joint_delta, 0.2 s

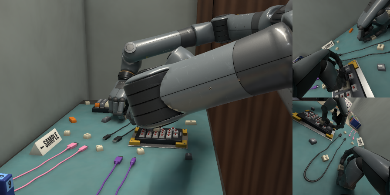R joints 62 69 -71 81 126 -59 -72, 597 -277 1, 1 1 -100, 14 99 1, 8, tips 17 29 107, 25 64 109, 6 44 75, -13 41 66. L joints 69 14 -80 102 34 -105 115, 480 -130 34, 1 0 -100, -95 -31 -1, 4, tips 17 -31 107, 25 -59 109, 6 -44 66, -13 -41 59. Torso joints 575. Camera 243 672 348, 26 -93 -26, -96 -27 0

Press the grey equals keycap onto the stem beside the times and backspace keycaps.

R500500500500500500500494t500504500i499495499m500500500r500500500 L500500500500500500500501t500501500i500499500m500500500r500500500
